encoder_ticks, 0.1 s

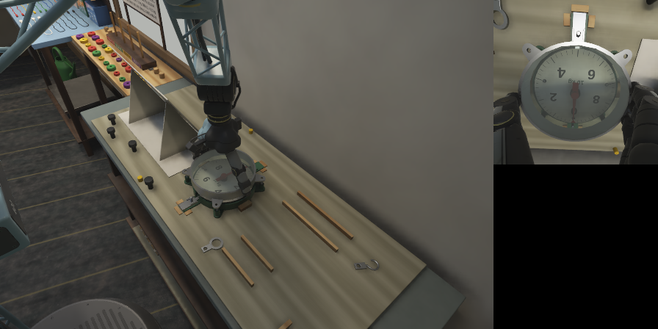R joints 35 50 39 117 -60 34 -42, 632 -28 81, 2 0 -100, 0 100 0, 152, tips 0 -106 167, 30 98 174, 0 103 170, -30 98 174. Torso joints 633. Camera 268 -574 722, 46 56 -69, 78 -63 1
2441,2621,2494,3385,1362,2433,1572,152,0,-106,167,30,98,174,0,103,170,-30,98,174,633

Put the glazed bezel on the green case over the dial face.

2441,2623,2494,3382,1362,2434,1570,152,0,-78,179,30,81,180,0,88,176,-30,80,181,633
